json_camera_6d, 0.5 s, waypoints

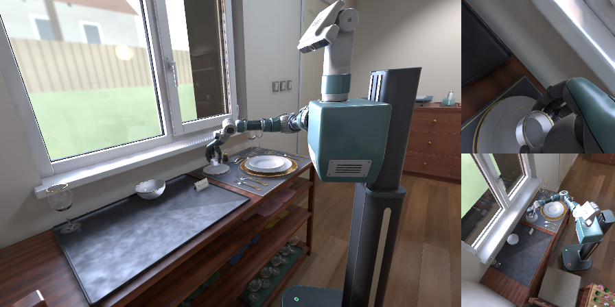R -93 41 1225, 7 95 31, -89 -8 45, 44, tips 15 16 125, 21 74 125, 4 76 125, -12 70 121, -27 71 109. Base. Camera 1245, -7 -95 -31
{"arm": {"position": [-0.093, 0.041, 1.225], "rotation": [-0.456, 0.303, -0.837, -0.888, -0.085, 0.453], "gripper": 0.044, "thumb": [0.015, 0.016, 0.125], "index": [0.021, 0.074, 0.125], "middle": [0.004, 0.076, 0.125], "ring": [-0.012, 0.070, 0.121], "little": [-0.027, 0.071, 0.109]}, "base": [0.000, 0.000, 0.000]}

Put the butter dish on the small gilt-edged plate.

{"arm": {"position": [-0.087, 0.076, 1.246], "rotation": [-0.460, 0.307, -0.833, -0.886, -0.089, 0.456], "gripper": 0.030, "thumb": [0.016, 0.029, 0.123], "index": [0.021, 0.068, 0.124], "middle": [0.004, 0.071, 0.124], "ring": [-0.012, 0.069, 0.121], "little": [-0.027, 0.072, 0.109]}, "base": [0.000, 0.000, 0.001]}
